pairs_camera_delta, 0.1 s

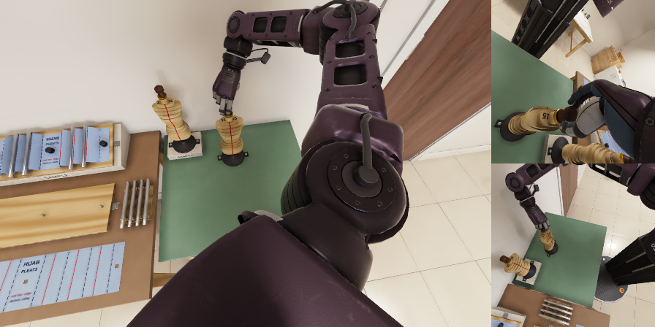R -53 -174 607, -16 44 88, -29 84 -47, 33, tips 13 17 104, 20 62 105, 5 62 105, -8 33 55, -18 33 50. Base. Head -49 61. Camera 737, 0 -49 -87

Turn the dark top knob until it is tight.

position x=+0 y=+0 z=+0 rotation rx=-0.1 ry=+0.5 rz=+0.9 grip=-5 thumb thumb_x=+0 thumb_y=+1 thumb_z=+0 index index_x=+0 index_y=-1 index_z=+0 middle middle_x=+0 middle_y=-1 middle_z=+0 ring ring_x=+0 ring_y=+0 ring_z=+0 little little_x=+0 little_y=+0 little_z=+0 | base forward=+0 left=+0 turn_left=+0.0 | head pan=+0.1 tilt=+0.0
